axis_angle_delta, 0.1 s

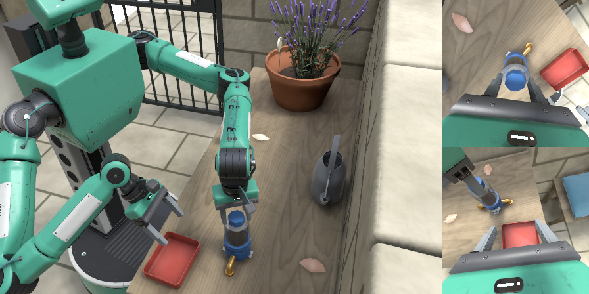R 544 -218 187, 57 12 -81, 21 -98 0, 85. L 667 -91 165, 0 1 -100, -73 -68 -1, 56. Camera 1003 -616 974, -43 61 -66, 84 54 -5

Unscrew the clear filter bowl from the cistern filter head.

right position: 0.0 0.0 0.0; rotation: -0.99 0.15 -0.01 0.1
left position: -0.1 0.0 -0.1; rotation: 0.37 0.69 0.63 0.1; gripper: 2.2
